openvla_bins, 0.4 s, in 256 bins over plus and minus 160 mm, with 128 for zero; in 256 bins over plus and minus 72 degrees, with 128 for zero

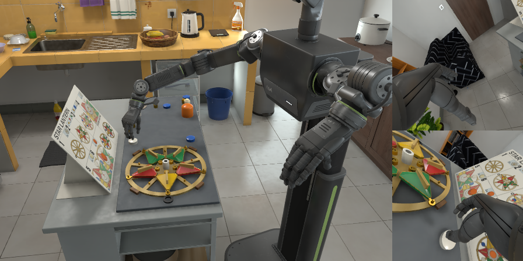R -267 16 1427, 0 86 50, -42 46 -78, 38, tips 12 14 105, 20 65 106, 5 64 105, -9 33 56, -18 32 50. L 215 79 642, 1 85 52, 93 -19 31, 81, tips 13 10 103, 18 -89 104, 3 -90 105, -11 -90 102, -24 -88 86. Base. Camera 830, 0 -85 -52

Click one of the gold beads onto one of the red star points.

105 100 184 129 157 144 120 128 128 128 128 128 128 128 128 128 128 128 128 128 128 128 128 128 128 128 128 128 255 128 128 128 128 128 128 128 128 128 128 128 128 128 128 128 128 128 128
